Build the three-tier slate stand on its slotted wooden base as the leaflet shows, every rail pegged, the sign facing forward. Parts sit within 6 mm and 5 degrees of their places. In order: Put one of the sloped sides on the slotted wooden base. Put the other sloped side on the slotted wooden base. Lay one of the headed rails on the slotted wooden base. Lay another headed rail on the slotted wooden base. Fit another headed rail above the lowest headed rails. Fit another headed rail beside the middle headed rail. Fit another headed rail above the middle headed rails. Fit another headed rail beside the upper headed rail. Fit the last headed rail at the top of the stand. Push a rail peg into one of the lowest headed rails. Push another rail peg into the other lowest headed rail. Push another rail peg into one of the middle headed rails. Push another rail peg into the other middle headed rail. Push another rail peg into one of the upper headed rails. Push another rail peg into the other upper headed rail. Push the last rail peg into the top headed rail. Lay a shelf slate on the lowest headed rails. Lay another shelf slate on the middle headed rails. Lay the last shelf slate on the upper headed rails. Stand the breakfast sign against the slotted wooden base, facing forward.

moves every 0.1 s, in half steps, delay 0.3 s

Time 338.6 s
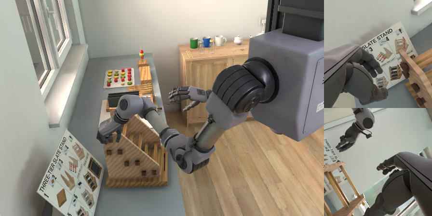C530 R511683571416551520445425464096t515488623i526605624m505606625r484606622l460602603e611673508 L436691516500599514600500498032t515477624i523430625m505429625r489460566l473463559e516668454

Lt500522497
hold
Lm500501494
Lm500499495
hold
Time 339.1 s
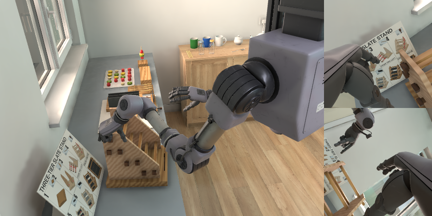C530 R511683571416551520445425464096t515488623i526605624m505606625r484606622l460602603e611673508 L436691516500599514600500498067t515510624i526398625m505457580r489460566l473463559e516668454

R504498501498502499500 L502504501501500498500t500499500i500501500
R523492502493510495500 L513522501504498491500t500496501i499504500
R545488506489518489500 L525544501506496483500t500493501i499507500
R562486506484524485500 L542566501512494475500t500490501i499507499
R570482507480526484500 L552578503514492469500t500489500
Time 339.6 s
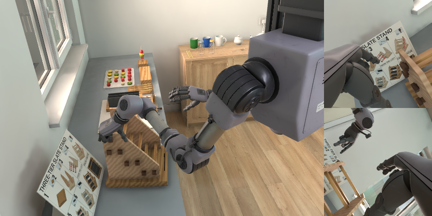C530 R511683572417552520445425464096t515488623i526605624m505606625r484606622l460602603e611673508 L436692516501599514600500498069t515511623i526398626m505456574r489460566l473463559e516668454

R574480507479530483500 L558580501513490466500t500489496i499505497
R574482507481530482500 L560576499512488464500t500489491i499507493
R573484506481530482500 L563572498512486464500t500489487i499509489
R571486506481530482500 L563568498511486466500t500490487i499510486
R571488504479530481500 L565564497508486467500t500490492i499509490
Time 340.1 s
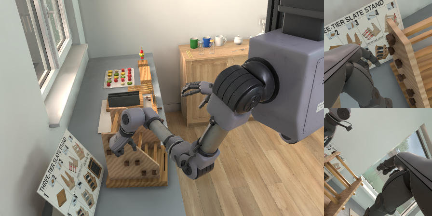C530 R529679574431567528429430492096t515488623i526605624m505606625r484606622l460602603e619676497 L450710517525593526596473504046t515495623i524411625m505456574r489460566l473463559e520671450

R570492501479528481500 L564556495507486466500t500490496i499510495
R571492499481530482500 L566552495507484466500t500493499i499510499
R571494499481530482500 L567550493507482466500t500495500
R572496497479528481500 L567548492505482465500i499505500
R572498497479528481500 L567544492505482465500t500499500i499504500
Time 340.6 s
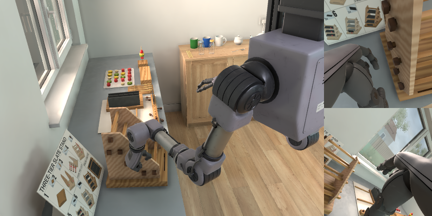C530 R547676575449580530421442520096t515488623i526605624m505606625r484606622l460602603e623678488 L466725517546581537584447512024t515480609i523426610m505456574r489460566l473463559e525674445

R570498497481530482500 L566538491504482467500t500499500
R573500494479530481500 L566536489502482467500t500498500i500501500
R571502493479528481500 L566532489500482468500t500497500
R571504493479528481500 L566530489500482468500t501497499i500504499
R572506491479528481500 L565526486500480468500t500500499i500501500
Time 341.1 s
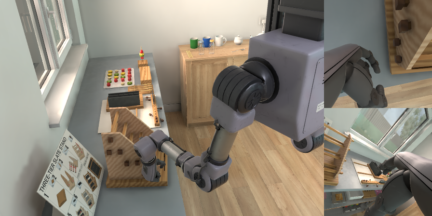C530 R569675574472593525424462553096t515488623i526605624m505606625r484606622l460602603e627678485 L487738515562560551558421522014t515475608i522436610m505456574r489460566l473463559e530676440

R571508489479528481500 L564524484498480467500t500499500i500501500
R562508489483526483500 L563522486498480467500i500498501
R550506491486520486500 L561520485498480467500i500498500
R528504494491510490500 L560518484497480469500
R511502500497504497500 L562516483495480468500
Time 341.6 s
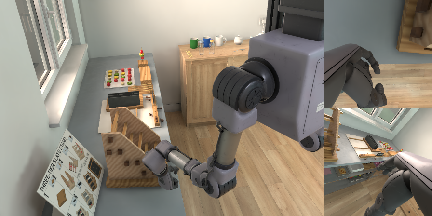C530 R586677571490599513436483575096t515488623i526605624m505606625r484606622l460602603e634678487 L503744513567542561530409530011t516473608i522437609m505456574r489460566l473463559e535677434

L558512484495480468500
L556510483495480468500
L556510483493480467500
L554510482493482467500
L552508481492482469500
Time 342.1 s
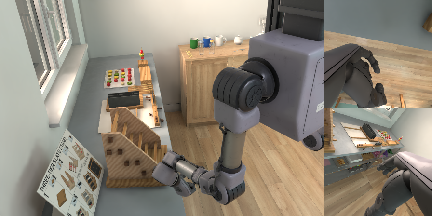C530 R594678570497600507443492582096t515488623i526605624m505606625r484606622l460602603e637678488 L520748509563523574493407536011t516472608i523435609m505456574r489460566l473463559e541678428

L549506478492480469500
L549506478492480469500
L546506479491480469500
L546504481491480469500
L545504477491480469500
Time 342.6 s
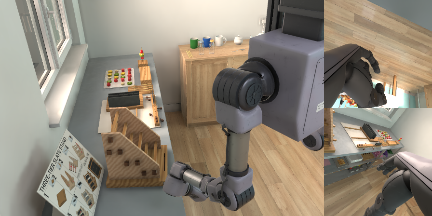C530 R594678570497600507443492581096t515488623i526605624m505606625r484606622l460602603e637678488 L534749504554511584460416537011t516472608i523435609m505456574r489460566l473463559e546678422

R501500498 L544504474491480469500
L541502477491480469500
L539502476491480469500
L537502476490482470500
L536502473489482468500
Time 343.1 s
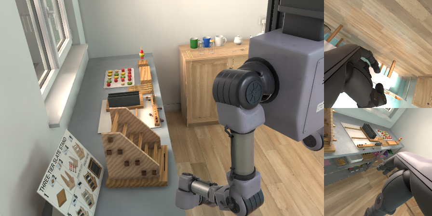C530 R594678570497600507442492581096t515488623i526605624m505606625r484606622l460602603e637678488 L546750499539506592431435533011t516472608i523435609m505456574r489460566l473463559e551678415

L534502472489482468500
L530504473490482470500
L530504471490480470500
L529504470489480468500
L527504470489482468500
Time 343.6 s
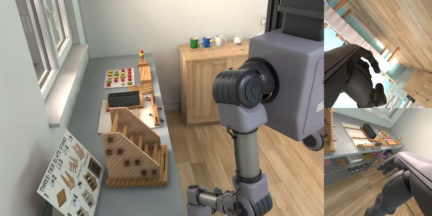C530 R594678570497600507442492581096t515488623i526605624m505606625r484606622l460602603e637678488 L555751492524506597411461524011t516472608i523435609m505456574r489460566l473463559e555676408

L525506469489482468500
L523506468490482470500
L522506465490482470500
L519508462488482470500
L516508463488480470500
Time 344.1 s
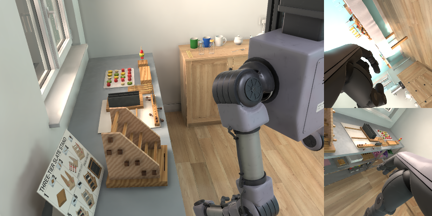C530 R594678570497600507442492581096t515488623i526605624m505606625r484606622l460602603e637678488 L561752485509511599401491510011t516472608i523435609m505456574r489460566l473463559e558674402

L515510461489480468500
L514510465492482471500
L510508469494486476500
L506506483497492486500
hold
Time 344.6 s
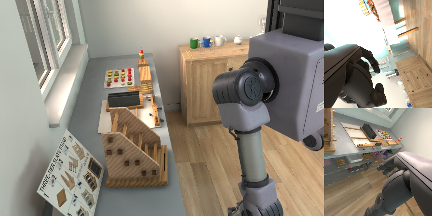C530 R594678570497600507442492581096t515488623i526605624m505606625r484606622l460602603e637678488 L565755476497520598402516493011t516472608i523435609m505456574r489460566l473463559e559673397

L499500502
hold
hold
B501498502
B502495504
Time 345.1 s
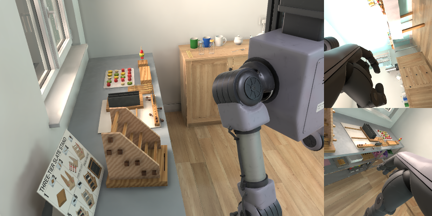C530 R594678570497600507442492581096t515488623i526605624m505606625r484606622l460602603e637678488 L566756472493524597405527486011t516472608i523435609m505456574r489460566l473463559e558673397

B503491508
B503488511
B504484515
B506480518
B508476521
B509474523
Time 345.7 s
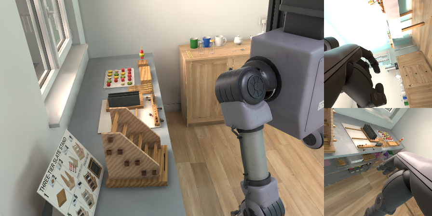C530 R593678572497600507441492580096t515488623i526605624m505606625r484606622l460602603e638678492 L568756474491524597405527484011t516472608i523435609m505456574r489460566l473463559e561673399

B509470527
B510467530
L502500501498500499500 B512464533
B513460536
B514457539
